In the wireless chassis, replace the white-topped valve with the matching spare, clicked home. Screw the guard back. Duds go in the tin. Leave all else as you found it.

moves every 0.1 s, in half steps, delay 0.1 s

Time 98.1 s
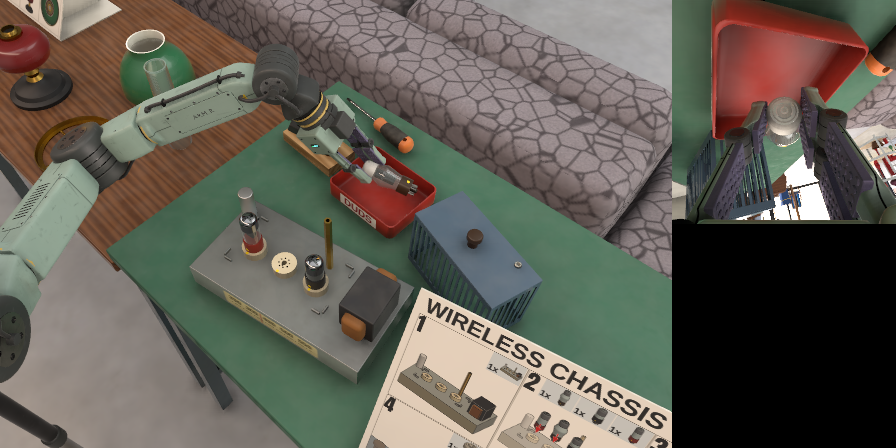C554 R511691418558581495543475587028e392677412

R500538498
R500526500
R500520500
R500510500
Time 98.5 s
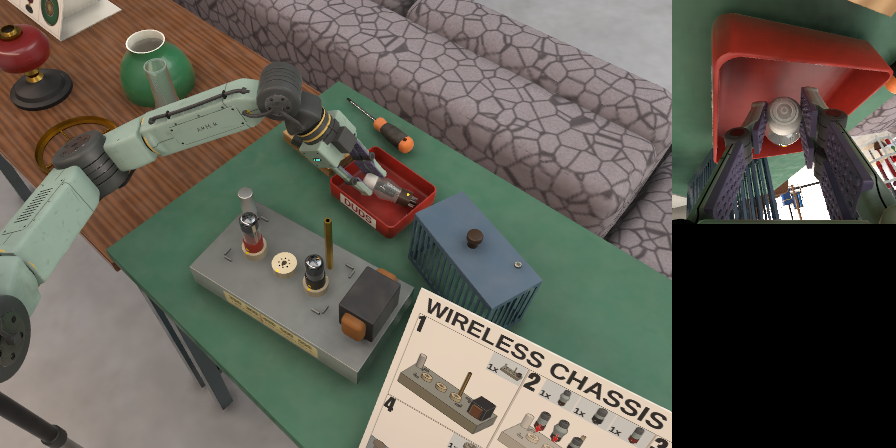C554 R511698418558581495543474587028e391680412

hold
hold
R500502500500500502516
hold
hold
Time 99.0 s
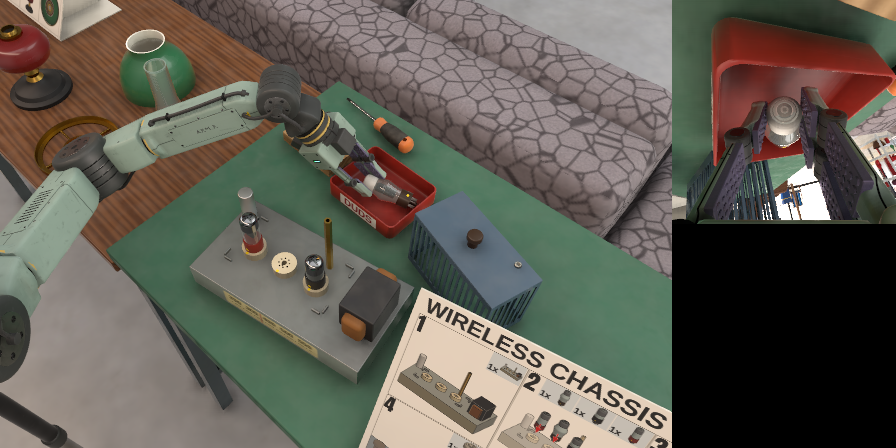C554 R511698418558581495543475587030e391680412

hold
hold
hold
R500498500
R494482501
